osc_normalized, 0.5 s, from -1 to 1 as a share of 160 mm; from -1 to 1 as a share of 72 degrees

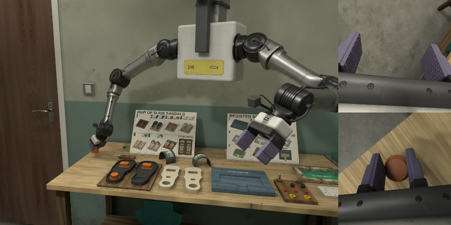R 197 -675 63, -6 -66 -75, -100 9 0, 34. L 565 375 355, 45 -45 -77, -71 -71 0, 94. Base. Camera 1224 532 576, -83 -53 -19, -54 84 1

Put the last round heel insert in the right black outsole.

[0.201, 0.648, 0.168, 0.000, 0.001, 0.277, 0.49, 0.000, 0.000, 0.000, 0.000, 0.000, 0.000, -1.00, 0.000, 0.000, 0.000]
